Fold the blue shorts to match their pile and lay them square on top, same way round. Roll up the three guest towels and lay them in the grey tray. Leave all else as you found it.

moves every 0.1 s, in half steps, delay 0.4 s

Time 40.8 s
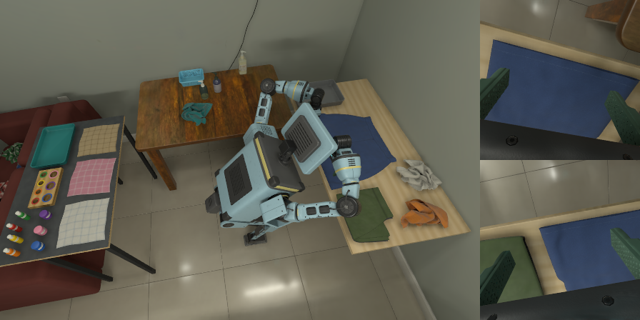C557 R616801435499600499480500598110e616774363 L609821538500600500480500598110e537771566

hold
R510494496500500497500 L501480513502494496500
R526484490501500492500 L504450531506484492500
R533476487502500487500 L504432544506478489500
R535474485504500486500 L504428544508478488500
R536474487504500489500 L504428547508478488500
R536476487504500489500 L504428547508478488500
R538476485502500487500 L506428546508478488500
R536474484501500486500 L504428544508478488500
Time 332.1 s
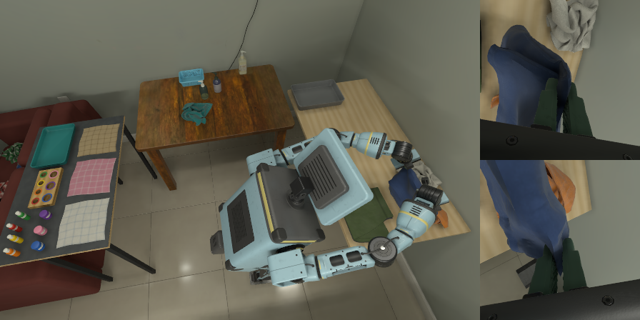C557 R714779365558581511580441512008e626750307 L705778417558581510580441512008e605751443

R500518500500500497500 L500518503500500497500
R497516500 L497516500
R494516500500500497500 L497516500500500497500
R490516498 L492516499500500497500
R483516496500500497500 L482516497500500497500
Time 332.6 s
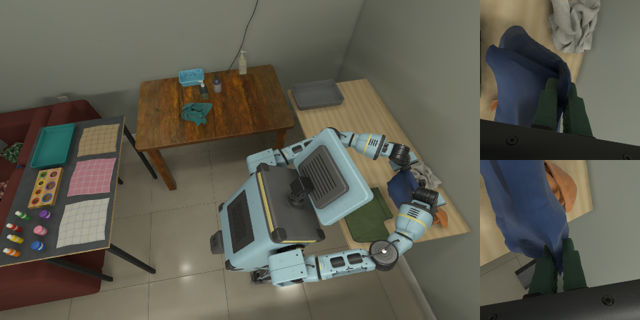C557 R714784365559580510579440511008e627752304 L706784418559580511579440511008e604752445

R478514496500500497500 L478514496
R475514496500500497500e496492469 L475514496500500497500
R476514497500500497500 L475514496500500497500
R478514496500500497500 L476514497500500497500
R478514496502500496500 L478514496500500497500
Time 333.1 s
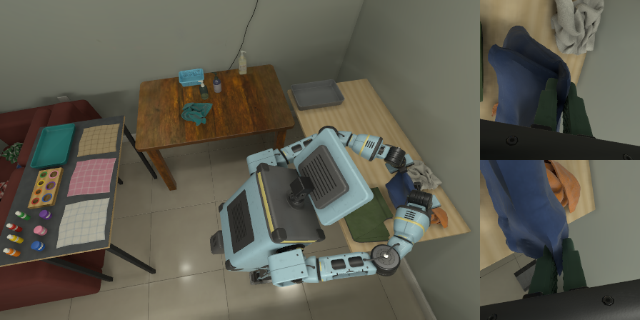C557 R711789365561578511578438511008e628754300 L703788417561578511577438511008e603754450

R478514496 L478516496502500496500e490498519
R478516496500500497500 L478518496e489496518
R478518496500500497500 L478518496500500497500
R478520496500500497500 L479520497500500497500
R479520497500500497500 L479520497500500497500
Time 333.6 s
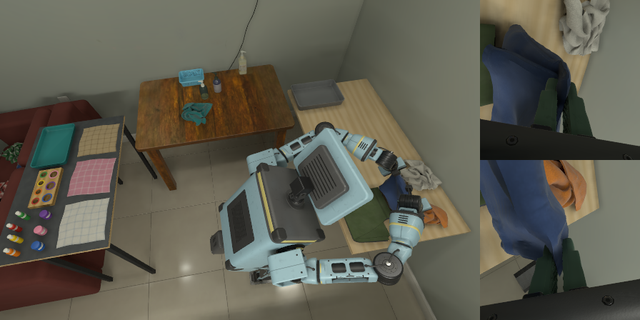C557 R705793363564576511576435511008e627753292 L697792416563577511576436511008e601754457

R479522497500500497500 L478520496500500497500
R478520496500500497500 L478520496500500497500
R478516496500500497500 L478516496500500497500
R476512497500500497500 L476512497500500497500
R475508496500500497500 L475508496500500497500
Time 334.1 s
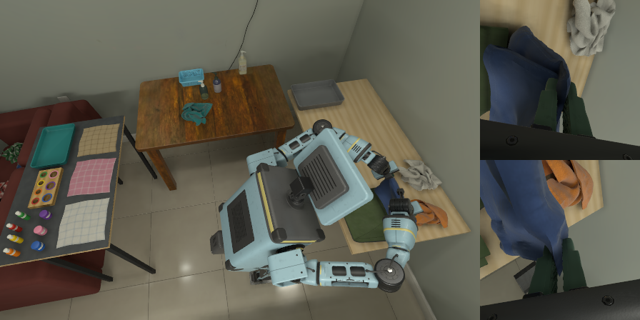C557 R699799362566574511574433510008e627754287 L691798415566575512574433510008e598755461

R475506496500500497500 L473508494500500497500
R475504496502500496500 L475506496
R472506495 L473506497501500499500e492494509
R475506496 L475506496502500496500e491494511
R478506496500500497500e496494493 L476506494e494496508
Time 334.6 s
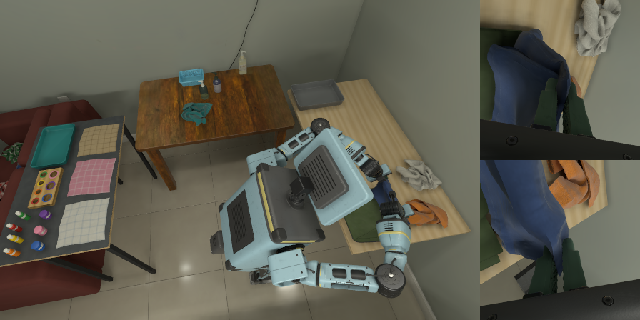C557 R692803361568572512572431510008e627754282 L684802414568572512572431510008e596756466

R478508496 L478508496
R478506496 L479504497
R479510497 L479508497501500499500
R482508497 L480508496
R482508497500500497500 L483508496
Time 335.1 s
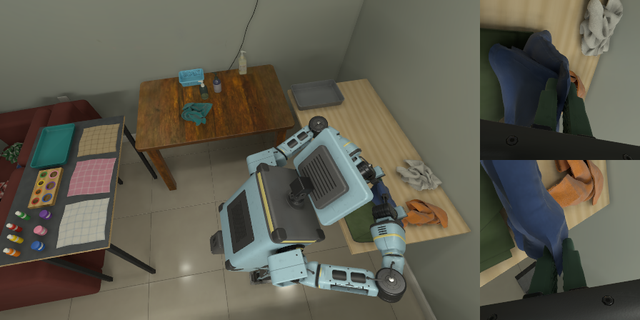C557 R685805360570571512570429510008e626754279 L677804413569571512570429510008e594756468

R483508496 L485508498499500499500
R485508498 L485508498
R486506499 L487506498
R493504498 L492504499
L497502500
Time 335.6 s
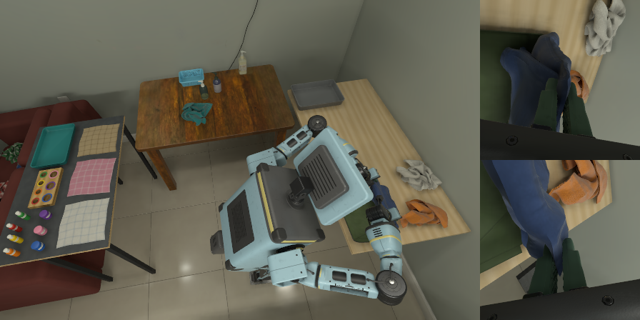C557 R679807359571570513569428509008e625754277 L671806412570570513570429509008e593756470

hold
hold
hold
hold
hold
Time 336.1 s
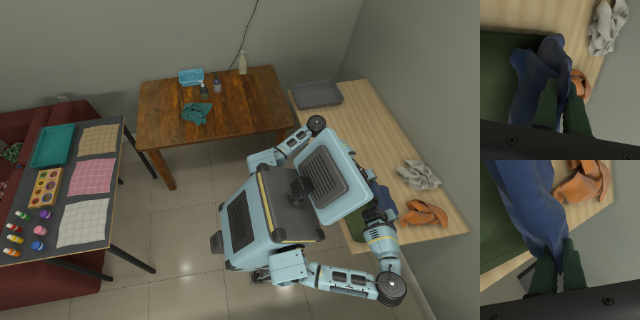C557 R677808359571570513569428509008e625755276 L669807411570570513569429510008e593757471

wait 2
R493498498 L493500498500500497500
R485500498500500497500 L486500496
R482500497 L480502496500500497500
R480502496 L480502496
R479502494500500497500 L479504494500500497500
R478504496 L478504496
R476506497 L475504496501500499500
R476506497501500499500e497494497 L478506496500500497500e497492500
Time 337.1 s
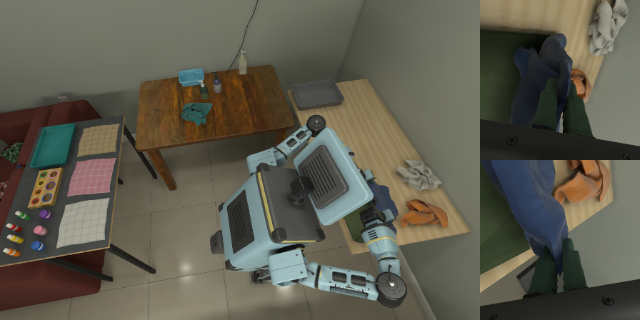C557 R674808358571569513568427509008e625755276 L667808411572569513568427510008e592757471

R478506496 L479506497e497498503
R480506496 L479506497501500499500e500504500
R482506497499500499500 L482506497501500499500e500502500
R485506498 L486506496
L490502498
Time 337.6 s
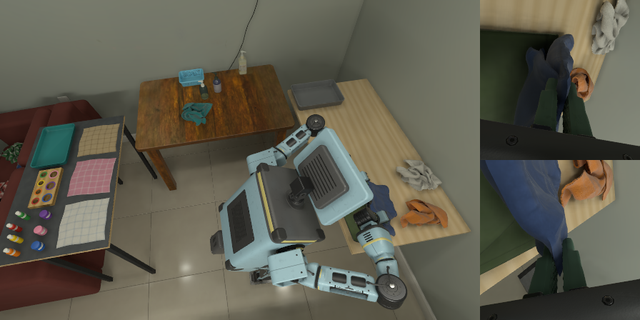C557 R668810357572568513567426509008e625754274 L661809409573567513567426509008e591757472

hold
R499500499
hold
hold
hold
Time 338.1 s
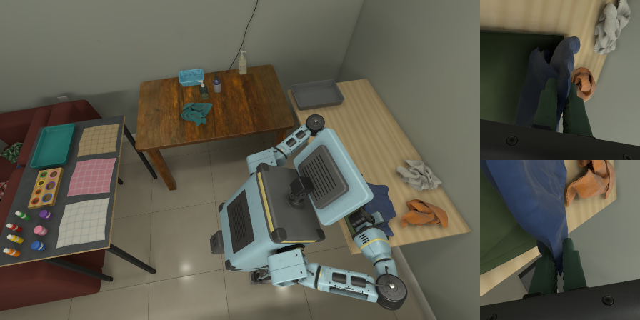C557 R664811356573567513566426510008e625754274 L656811409573567513566425509008e591757473

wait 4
R496504498501500499500 L496504498
R490508498 L490510498
R489512496 L487512498500500497500
R489512496500502497500 L489512499
R487514498 L487514498
R486516499 L487514498
R486516496 L486516496500500497500
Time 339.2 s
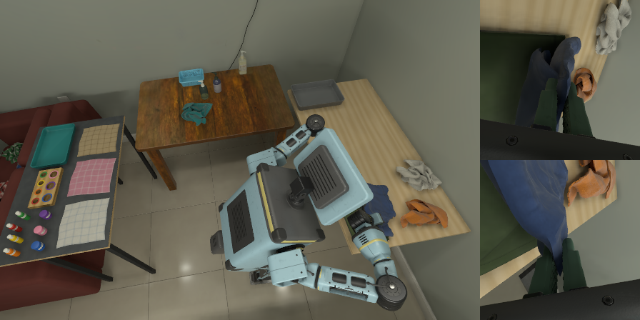C557 R663812356573567514566425509008e625755274 L655812408573567513566426509008e591758473

R485516498500500497500 L485518498
R485518498 L485520498
R485520498500500497500 L485518498
R485522498 L483520496500500497500
R485522498501500499500 L483520496
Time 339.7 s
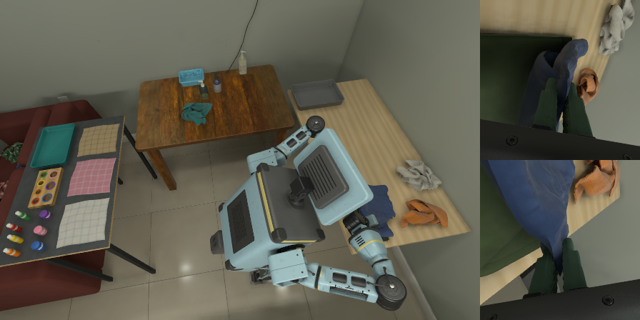C557 R660816355574566513565425508008e625758274 L652816408575565513565424509008e592760473

R485520498500500497500 L485520498500500497500e506508495
R483522496500500497500 L485522498e506506495
R485522498500500497500e505512506 L485522498500500497500
R485522498502500496500e505508509 L485522498500500497500
R485522498e505512509 L485522498500500497500e504510496
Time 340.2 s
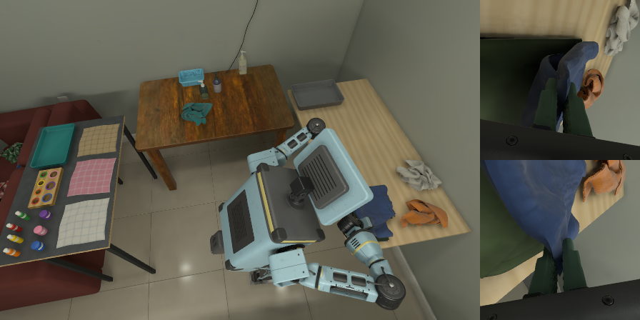C557 R656822355576564513564423508008e626761275 L648821407576564513563423509008e593764473

R485524498500500497500 L485524498500500497500e506520492
R487520498 L486520496502500496500
R487522498500500497500 L487522498
R487522498500500497500 L489522499500500497500
R489520499500500497500 L489520499500500497500
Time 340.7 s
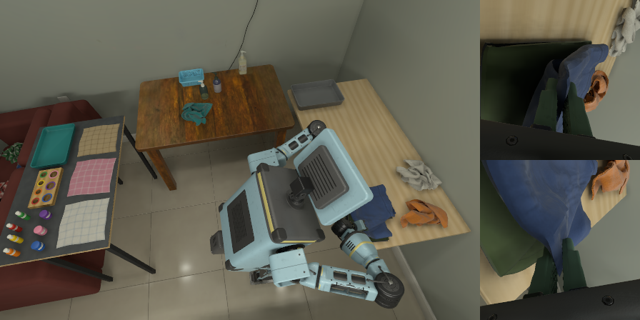C557 R651828354577562514561421508008e628765277 L643828407577562514562422509008e595767471

R490520498500500497500 L490520498500500497500
R490518498500500497500 L490518498502500496500
R492516499500500497500 L490518498
R493516498500500497500 L493516498500500497500
R494516500500500497500 L494514500
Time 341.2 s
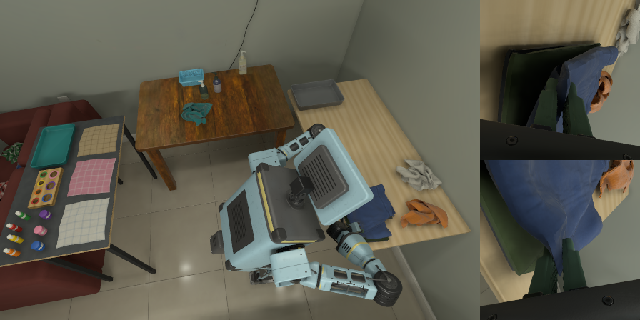C557 R648834353579560514559420507008e629770279 L640834406579560514559420508008e596772470

R494514500 L493514498500500497500
hold
R499502499
L500500500
hold
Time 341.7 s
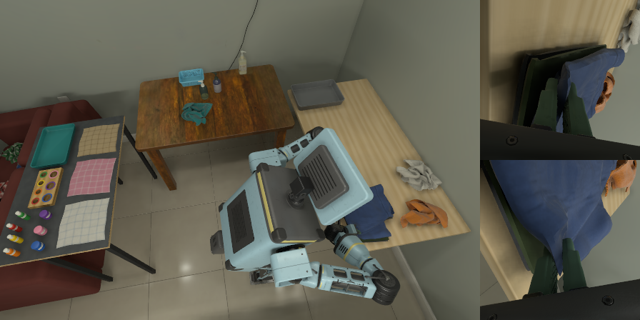C557 R646839353581557514557418507008e629774280 L638838406580558515557418508008e597777469

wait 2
R500498500501500499505 L500498500500500500504
R503498500501500499510 L503496500500500500510
R503496500 L503496500
R503496500500500500507 L503496500500500500507
R501496501 L503496500
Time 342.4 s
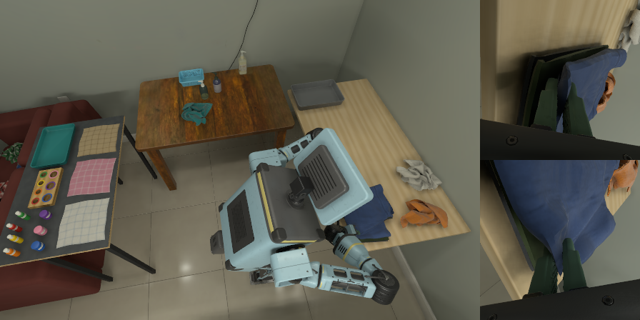C557 R645840353581557514557418507008e629775281 L638839405581557515556418508008e597778468

R501496501500500500508 L501496501500500500508
R501494501 L501496501
R500494500 L499496499
R493496498 L492496497
R483496496 L485496498e503494497
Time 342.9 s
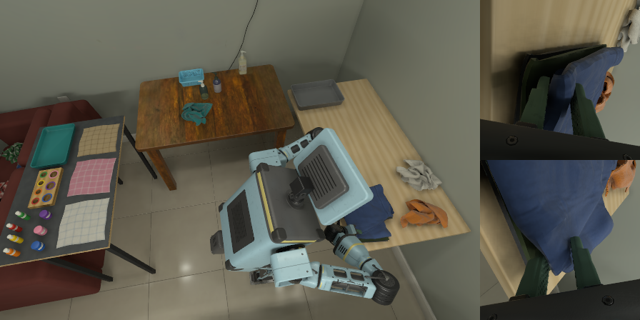C557 R646839353581557515556418507025e629775280 L638838405581557515556418508025e597777469

R480496496 L482496497
R479496497500500500503 L480496496500500500503
R482496497e501496510 L480496496
R482498497 L480496496
R482496497 L480496496
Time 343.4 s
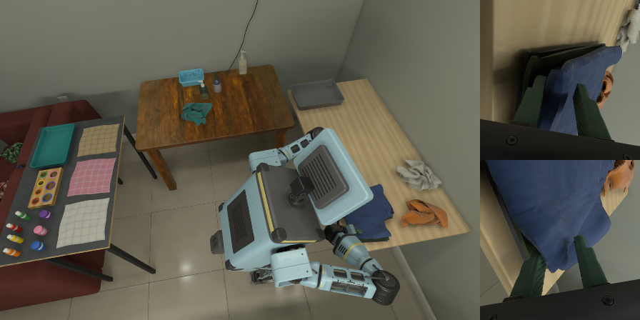C557 R645838353581557515556418507033e629774280 L637837405581557515556418508033e597776468

R480496496 L480496496
R480494496 L482494497
R480494496 L482494497
R480496496 L482494497
R482496497 L482494497
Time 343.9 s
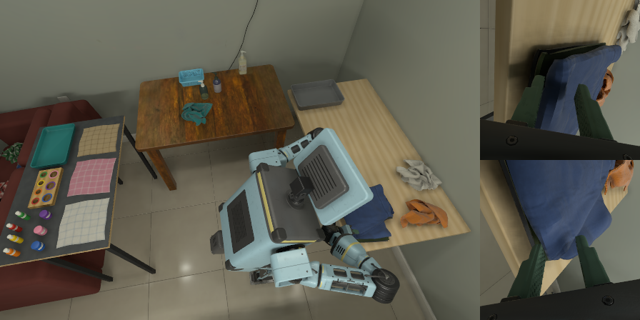C557 R639837352581557515556418507036e629774282 L631836404581557514556418508036e598777467

R489496499 L490496498
hold
hold
R504488502500500506507 L503488500500500506507
R510474502496500511515 L507474502498500513515e491464514
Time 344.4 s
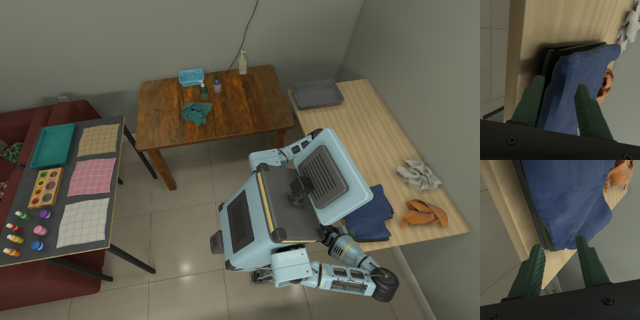C557 R634835351581557515556418507036e630775283 L626834403581557515556418508036e599778466

R511466501496500514500 L511466504496500514500
R511464501498500515508 L511464504498500515509
R514462504496500517500e492454475 L512462505498500515500
R517460504496500517508 L515460505496500517508
R517458504497500518500 L518460505496500520500
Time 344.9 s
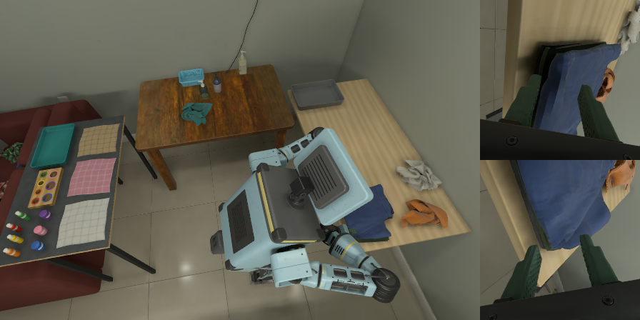C557 R634832351579560514560420508051e629772281 L627831403578561514560420508051e598774468

R518458503497500521506 L521460506497500521506
R522458504496500522500 L522458507496500522500
R524458506496500525507 L522458507496500525506
R524458506496500525500 L524460509496500525500
R525458504496500525506 L525458507496500525506
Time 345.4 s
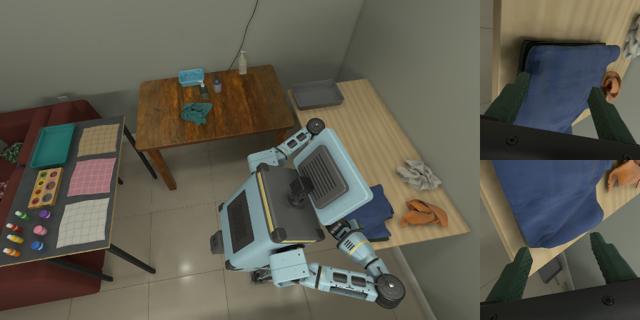C557 R638822352568573512572431510067e626761275 L630821405568573512572431511068e592764473

R527460506497500527500 L525458507496500525500
R529458506497500527506 L528458507496500525506e499476493
R529460506494500527500 L529462509496500525500
R529462506494500524505 L531464510496500525506
R528466507494500524500 L531468510496500525500
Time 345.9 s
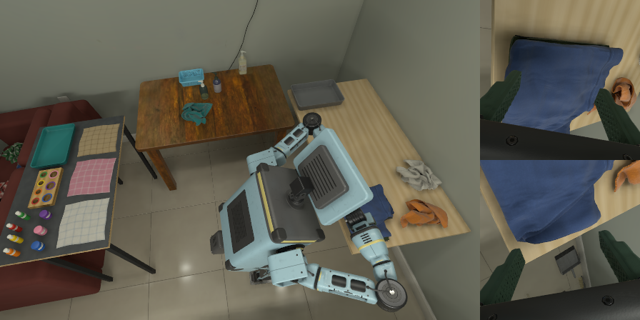C557 R645810353549587508586450513086e624755271 L637809407549587509586451513086e589757476

R531466508497500524505 L529466509497498524505
R529468509499500523500 L526468509496500522500
R528472507497500521505 L526472509496500520504
R527474506496500520500 L528476510497500518500
R527476506496500517503 L526478509497500518503
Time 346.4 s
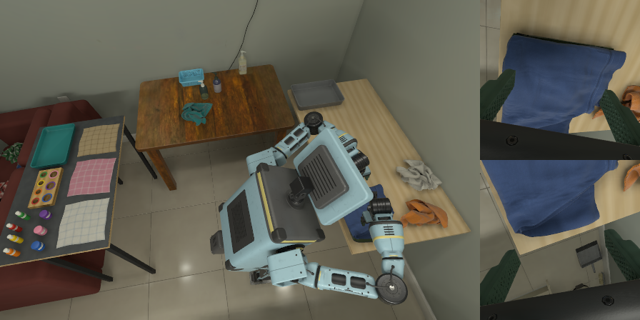C557 R653799355526596504595474514097e624751277 L645799409526597504595474514098e590753472

R524480506496500514500 L525480507496500517500
R521484506496500514500 L521484506498500513500
R511490504 L511490504501500507500
hold
L500500500500498500500
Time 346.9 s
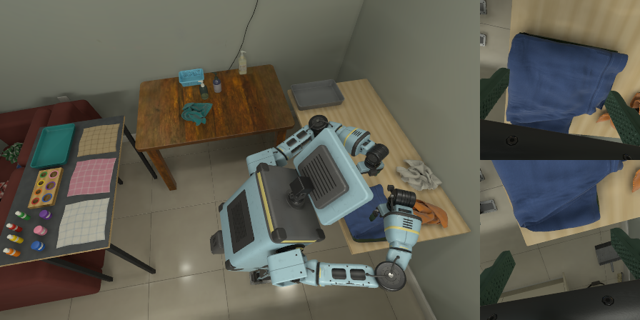C557 R661791357506600501599494515110e626750287 L652791412506600501599494515110e595751464

hold
R501502501500500500496 L503502500
R497508508 L513508502
R489516515500500500496 L522516504
R485522519 L528522505
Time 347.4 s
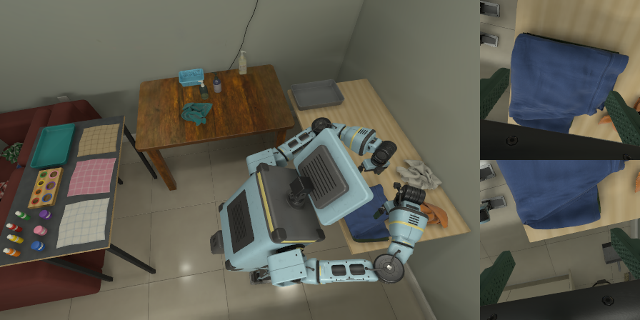C557 R663788358500600500599500515110e626749292 L655788412499600500599501515110e598751460

R484524522500500500494e501504507 L529524506
R483526523e501502507 L531526508e510506484
R482528522500500500494 L532528506500500500496
R480530523 L532530503
R483534523500500500494 L532536503
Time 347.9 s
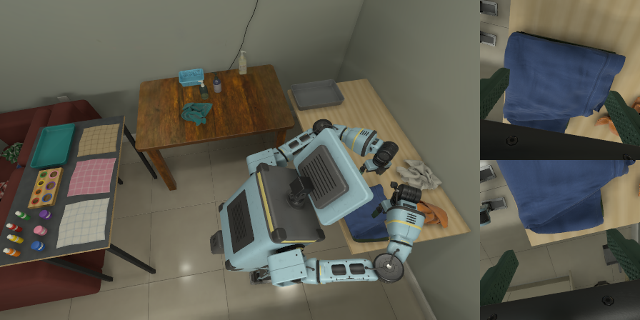C557 R661791361500600500599500515102e627751293 L659791413499600500599501515110e599753458

R483536523 L531536505
R482538522500500500493 L529538506
R482540522 L527540506
R483542520501500499493 L525542504500500497496
R486542518 L522542504
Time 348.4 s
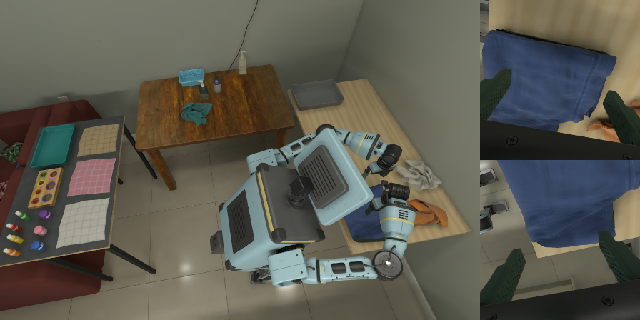C557 R656800367500600499599500515084e628753296 L668800414499600500599501515106e603756453

R486542515500500500495 L518544503
R487544512 L514544504
R488546511 L513544502
R488546511 L508546501e505514493
R488546511500500500497 L507546502500500500497e503514495
